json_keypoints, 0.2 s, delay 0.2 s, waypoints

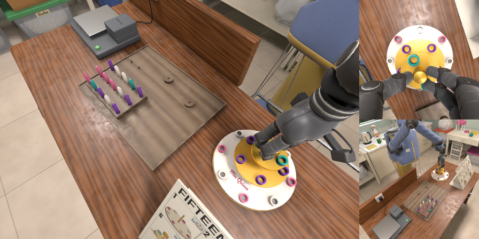R 609 162 176, -1 0 -100, 95 -31 0, 22, tips 0 -23 177, 15 23 178, -15 20 178. Camera 898 179 594, -26 -43 -86, -85 52 0
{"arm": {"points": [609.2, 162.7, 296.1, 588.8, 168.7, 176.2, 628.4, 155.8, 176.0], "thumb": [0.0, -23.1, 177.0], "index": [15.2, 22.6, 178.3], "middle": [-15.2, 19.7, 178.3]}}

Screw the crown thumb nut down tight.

{"arm": {"points": [610.2, 164.5, 295.9, 604.3, 175.4, 175.9, 614.8, 153.3, 175.9], "thumb": [0.0, -11.1, 173.0], "index": [15.2, 13.5, 176.0], "middle": [-15.2, 12.9, 176.3]}}
